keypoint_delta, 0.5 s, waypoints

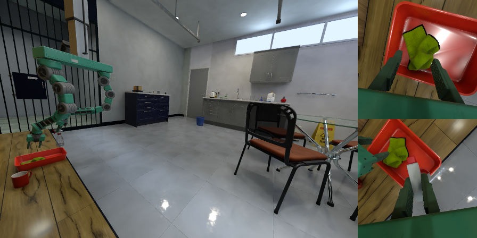R -1300 479 1262, -39 91 -13, -32 0 95, 17. L -1384 597 1099, -37 93 4, 57 19 80, 60. Base. Camera 879, 1 19 98, 100 -7 0

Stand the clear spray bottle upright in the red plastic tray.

R484555451498500505502500494 L474452466500499501500500501 B500500500
